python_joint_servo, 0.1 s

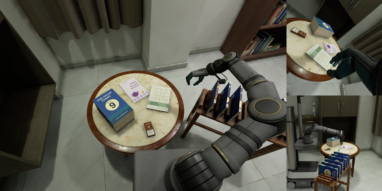R joints 67 66 65 70 -14 72 -89, 516 -145 658, 3 10 -99, 32 94 11, 18, tips 13 24 104, 20 54 105, 6 55 105. Torso joints 269. Base. Camera 14 155 1233, 60 -3 -80, -5 -100 0
arm.servo_j([1.162, 1.147, 1.138, 1.230, -0.238, 1.250, -1.556])
arm.gripper.move(0.018)
arm.move_thumb(0.013, 0.024, 0.104)
arm.move_index(0.020, 0.054, 0.105)
arm.move_middle(0.006, 0.055, 0.105)
torso.move(0.269)
base.move(0.000, 0.000, 0.000)

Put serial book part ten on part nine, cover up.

arm.servo_j([1.162, 1.147, 1.138, 1.231, -0.237, 1.250, -1.556])
arm.gripper.move(0.019)
arm.move_middle(0.005, 0.056, 0.105)
base.move(0.013, -0.040, -0.096)
